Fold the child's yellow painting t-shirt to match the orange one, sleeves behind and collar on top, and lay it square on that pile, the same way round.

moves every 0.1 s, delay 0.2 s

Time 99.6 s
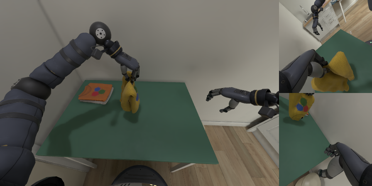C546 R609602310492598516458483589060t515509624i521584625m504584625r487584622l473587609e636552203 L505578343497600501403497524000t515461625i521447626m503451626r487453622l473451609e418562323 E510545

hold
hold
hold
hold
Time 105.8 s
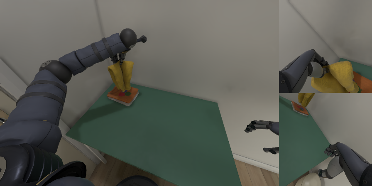C544 R621603289495598517475483595060t515509624i521584625m504584625r487584622l473587609e629553179 L470570397485597520557525422000t513461625i521448626m503450626r487453622l473451609e422551332 E520543

L483501508502493502500
L484501507502494501500e497499499
L486501506502494501500e496497498
L487501506502495501500
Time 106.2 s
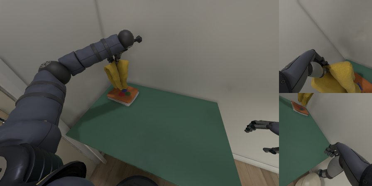C544 R621603289495598517475483595060t515509624i521584625m504584625r487584622l473587609e629553179 L463571401481596521565528429000t513461625i521448626m503450626r487453622l473451609e421551332 E520543

L493500504501497501500
L498499501
hold
hold
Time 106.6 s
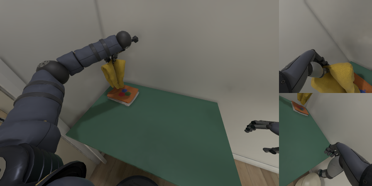C544 R621603289495598517475483595060t515509624i521584625m504584625r487584622l473587609e629553179 L458571403478595521568531434000t513461625i521448626m503450626r487453622l473451609e421550332 E520543

hold
hold
hold
hold
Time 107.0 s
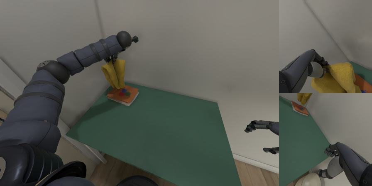C544 R621603289495598517475483595060t515509624i521584625m504584625r487584622l473587609e629553179 L458571403478595522568531434000t513461625i521448626m503450626r487453622l473451609e421550332 E520543

hold
hold
hold
hold
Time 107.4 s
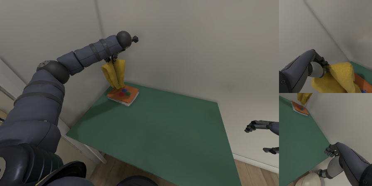C544 R621603289495598517475483595060t515509624i521584625m504584625r487584622l473587609e629553179 L458571403478595522568531434000t513461625i521448626m503450626r487453622l473451609e421550332 E520543

hold
hold
hold
hold
